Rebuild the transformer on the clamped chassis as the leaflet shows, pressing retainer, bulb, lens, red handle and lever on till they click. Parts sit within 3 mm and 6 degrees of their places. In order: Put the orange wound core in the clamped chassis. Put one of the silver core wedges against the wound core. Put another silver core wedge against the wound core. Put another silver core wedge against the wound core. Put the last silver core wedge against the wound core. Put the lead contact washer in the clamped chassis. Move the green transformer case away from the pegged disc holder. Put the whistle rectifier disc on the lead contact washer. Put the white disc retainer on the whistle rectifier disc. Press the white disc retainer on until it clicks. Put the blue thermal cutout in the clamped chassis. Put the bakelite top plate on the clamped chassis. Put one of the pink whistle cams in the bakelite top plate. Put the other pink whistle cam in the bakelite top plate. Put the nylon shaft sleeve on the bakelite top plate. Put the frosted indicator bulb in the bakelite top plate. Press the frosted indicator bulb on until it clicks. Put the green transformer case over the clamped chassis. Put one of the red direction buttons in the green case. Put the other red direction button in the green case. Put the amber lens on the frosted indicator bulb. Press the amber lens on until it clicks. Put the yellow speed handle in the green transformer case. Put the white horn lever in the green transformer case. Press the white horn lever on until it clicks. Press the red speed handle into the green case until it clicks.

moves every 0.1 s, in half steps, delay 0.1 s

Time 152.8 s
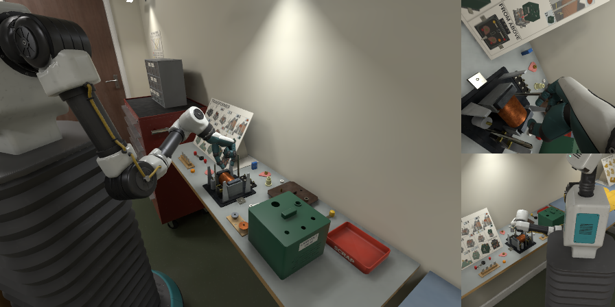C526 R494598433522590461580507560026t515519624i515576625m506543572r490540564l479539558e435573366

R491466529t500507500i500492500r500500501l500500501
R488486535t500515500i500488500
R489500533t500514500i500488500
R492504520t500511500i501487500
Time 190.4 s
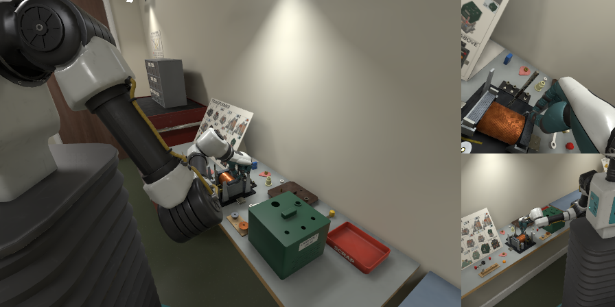C526 R506611426505599511587491548000t516539624i516553625m507545563r490543556l478542550e479566328

hold
hold
hold
hold
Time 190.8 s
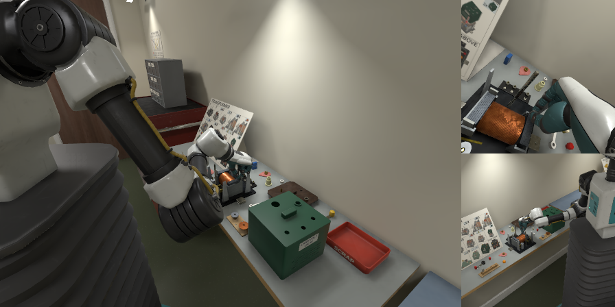C526 R506611426504599511587491548000t516539624i516553625m507545563r490543556l478542550e479566328

R497494500500500497500t500504499i501496499
Rt500499500i500499500
R496494501t500498500i500502500
R496494501502500499500t500496500i499504500
R497490502t500496500
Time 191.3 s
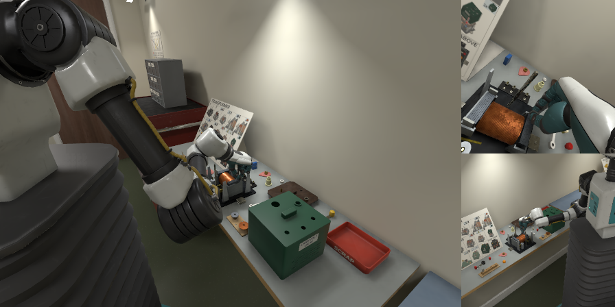C526 R506610426505599511587490548000t515537624i516554626m507545563r490543556l478542550e478566328

R497484500t500498500i499504500m500500501
R493468497i500504500m500500502r500499502l500499501
R486452490t500499500m500499507r500498506l501498505
R477436482i500502500m500499504r500499505l500499504
